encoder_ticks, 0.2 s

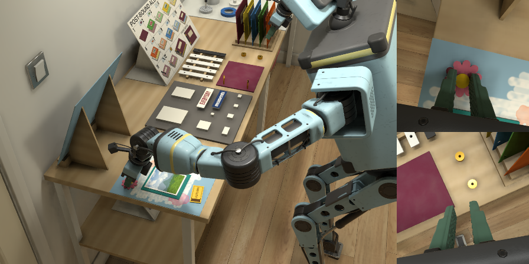R joints 84 81 -50 138 72 -89 -117, 413 -360 146, 36 -6 -93, -16 -99 1, 20. L joints 100 59 -80 72 76 -62 -161, 634 487 21, 36 2 -93, 6 -100 0, 19. Torso joints 389. Base. Camera 25 1365 1144, 29 -69 -66, -93 -38 -1
3009,2973,1481,3615,2871,1039,716,20,3184,2717,1141,2867,2916,1346,211,19,389,0,0,2048

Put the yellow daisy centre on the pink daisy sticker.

3009,2973,1481,3615,2871,1039,716,20,3185,2716,1142,2864,2920,1341,208,40,389,0,0,2048
